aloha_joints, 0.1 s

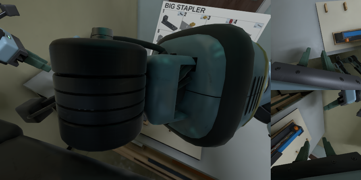R joints 119 -5 -72 119 41 -91 138, 386 184 1041, 59 59 -55, 9 63 77, 40. L joints 114 94 -65 125 -80 77 1, 429 404 974, 39 -23 -89, -52 -85 0, 33. Torso joints 338. Base. Head 16 51. Camera 210 21 1232, 60 17 -78, 27 -96 0
[1.998, 1.639, -1.142, 2.176, -1.395, 1.343, 0.015, 0.30, 2.081, -0.086, -1.264, 2.083, 0.721, -1.594, 2.410, 0.37, 0.338, 0.000, 0.000, 0.000, 0.275, 0.896]

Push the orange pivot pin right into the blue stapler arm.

done
